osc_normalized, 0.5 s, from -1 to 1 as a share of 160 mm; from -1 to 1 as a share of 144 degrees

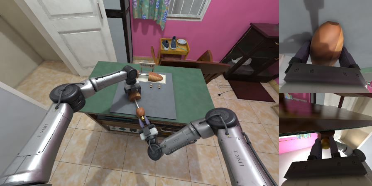R 416 7 33, 88 47 0, -44 83 -34, 25. L 603 98 31, -22 -11 -97, 46 -89 0, 83. Camera 231 8 597, 56 7 -83, 12 -99 0

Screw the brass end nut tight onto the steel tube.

[-0.002, 0.005, 0.002, 0.256, 0.135, -0.001, 1.00, 0.000, 0.000, 0.000, 0.000, 0.000, 0.000, 0.08]
